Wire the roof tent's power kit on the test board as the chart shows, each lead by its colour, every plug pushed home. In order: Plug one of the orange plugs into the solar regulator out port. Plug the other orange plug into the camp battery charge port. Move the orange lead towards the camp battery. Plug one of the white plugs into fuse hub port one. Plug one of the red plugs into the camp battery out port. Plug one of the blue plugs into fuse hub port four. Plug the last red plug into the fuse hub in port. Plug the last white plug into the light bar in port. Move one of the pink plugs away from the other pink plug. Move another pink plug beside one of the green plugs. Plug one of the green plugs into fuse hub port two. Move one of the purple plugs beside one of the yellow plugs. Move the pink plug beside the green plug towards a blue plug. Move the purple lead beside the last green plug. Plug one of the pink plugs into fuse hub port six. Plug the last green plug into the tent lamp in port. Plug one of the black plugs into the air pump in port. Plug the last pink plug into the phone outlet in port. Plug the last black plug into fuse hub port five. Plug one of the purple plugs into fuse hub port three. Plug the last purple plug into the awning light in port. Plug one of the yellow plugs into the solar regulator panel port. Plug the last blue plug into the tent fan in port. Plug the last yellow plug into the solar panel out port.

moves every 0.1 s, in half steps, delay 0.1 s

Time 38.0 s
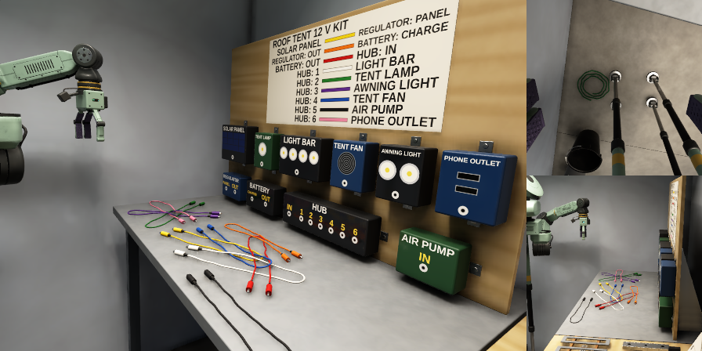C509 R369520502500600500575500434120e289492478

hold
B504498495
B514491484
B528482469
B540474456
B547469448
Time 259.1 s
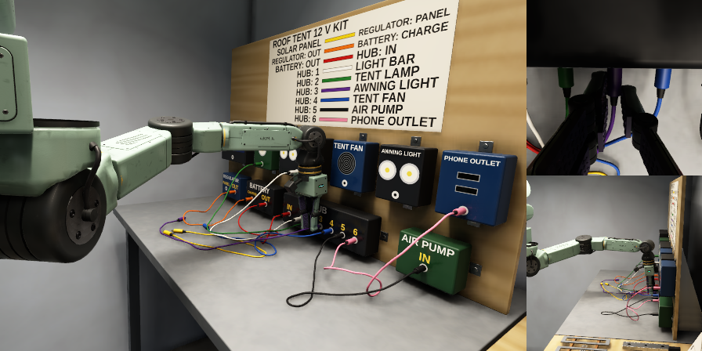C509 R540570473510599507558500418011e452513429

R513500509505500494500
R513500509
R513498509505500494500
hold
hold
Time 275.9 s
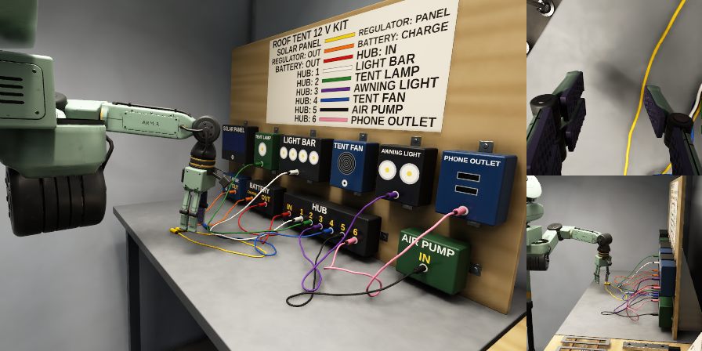C509 R458567461488599503529500596053e377502440

B509542500
B509541500
B509538500
B508535501
B507529501
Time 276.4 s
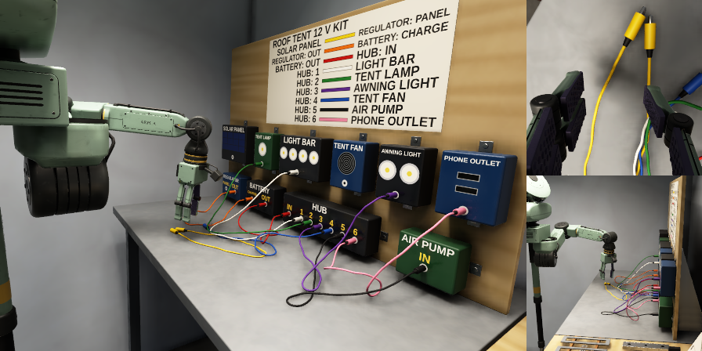C509 R449567481488599503529501596053e369502459

B505524500
B504517500
B503511500
B501505500
hold
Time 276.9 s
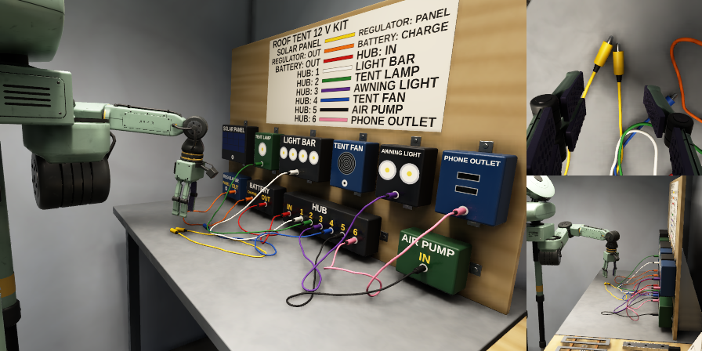C509 R446567488488599503529501596053e365502466

hold
hold
hold
R504508501500498500470
R511518501
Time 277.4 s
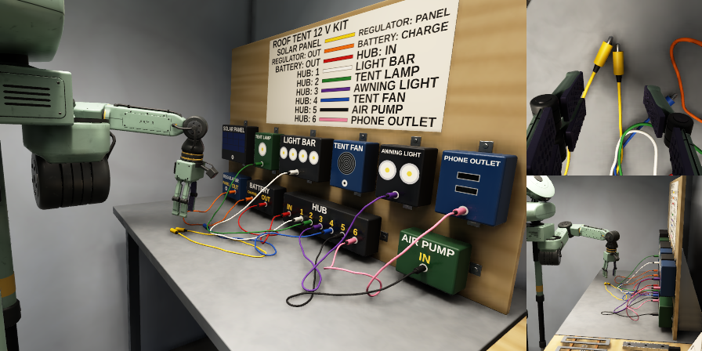C509 R446567488488599503529500596053e365502467

R517532501500494500500
R520540503500492500500
R517544501500492500500
R513542500
R508538500
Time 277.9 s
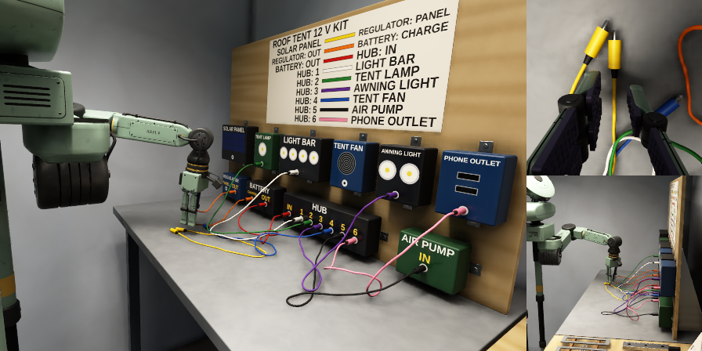C509 R450577489488599502524501597023e370507471

R502532501501498498500
R500520500
R500512500500500500500
R496506501e499492498
R490502503e492494494
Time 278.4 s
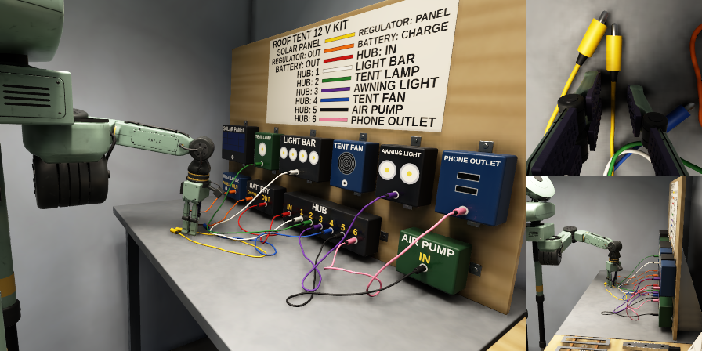C509 R451582489488599503523500597023e370509472

R480502504e482496489
R475502506e475502487
R475502506e480500487
R482502503
R490502503
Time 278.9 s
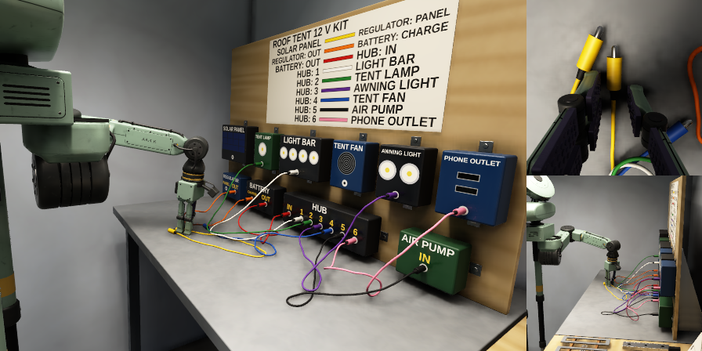C509 R446582490488599502523500597023e366509470

hold
hold
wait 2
R500502500500500500476
R498504501
hold
